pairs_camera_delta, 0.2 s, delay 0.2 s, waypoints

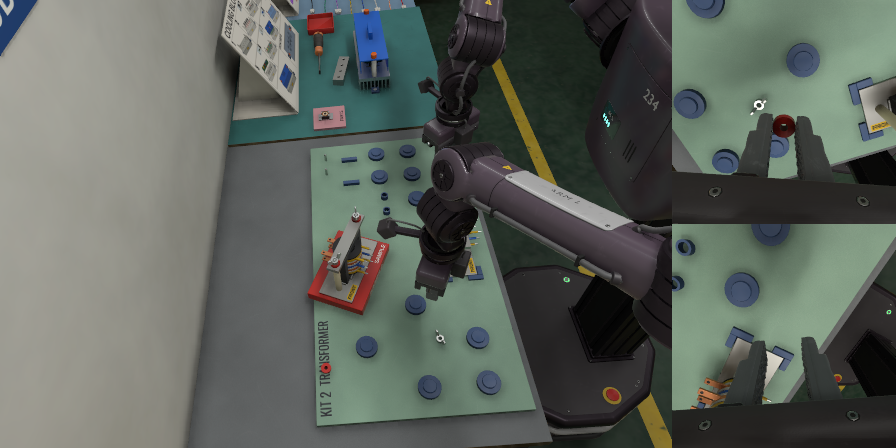R 238 -136 1024, 9 61 79, 81 -50 30, 28. L 172 111 831, 8 61 79, 40 -75 53, 18. Base. Camera 1659, -9 -61 -79

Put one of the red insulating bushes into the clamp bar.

R: position x=+0 y=-44 z=+67 rotation rx=-1.1 ry=-10.1 rz=-13.0 | L: position x=+45 y=-75 z=+29 rotation rx=-1.3 ry=-10.4 rz=-13.9 grip=-8 | base forward=+0 left=+0 turn_left=+0.0
